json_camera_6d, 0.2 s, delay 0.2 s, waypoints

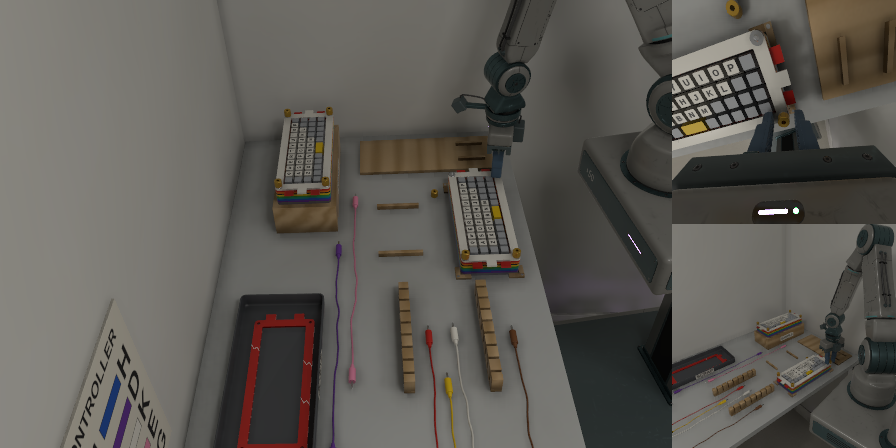R 339 -121 1454, 7 73 68, 23 -67 71, 26. Base. Camera 980, -7 -73 -68
{"arm": {"position": [0.339, -0.121, 1.454], "rotation": [-0.971, -0.101, 0.214, 0.226, -0.672, 0.705], "gripper": 0.026}, "base": [0.000, 0.000, 0.000]}

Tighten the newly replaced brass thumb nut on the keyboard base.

{"arm": {"position": [0.339, -0.120, 1.454], "rotation": [-0.970, -0.105, 0.218, 0.231, -0.671, 0.705], "gripper": 0.000}, "base": [0.000, 0.000, 0.000]}
